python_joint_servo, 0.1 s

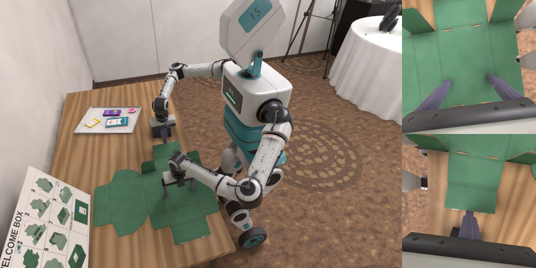R joints 76 40 -90 102 76 -87 -26, 445 -182 46, 0 -6 -100, 100 -1 0, 0. L joints 63 43 -78 101 76 -78 -35, 448 153 17, 0 -19 -98, -100 0 0, 115. Torso joints 352. Base. Camera 559 839 953, -23 -73 -65, -95 31 0
right.servo_j([1.332, 0.694, -1.563, 1.786, 1.333, -1.519, -0.455])
right.gripper.move(0.000)
left.servo_j([1.106, 0.757, -1.365, 1.755, 1.331, -1.356, -0.608])
left.gripper.move(0.115)
torso.move(0.352)
base.move(0.000, 0.000, 0.000)

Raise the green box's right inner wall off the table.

right.servo_j([1.359, 0.663, -1.533, 1.787, 1.373, -1.544, -0.437])
left.servo_j([1.078, 0.754, -1.375, 1.746, 1.317, -1.315, -0.619])
torso.move(0.351)
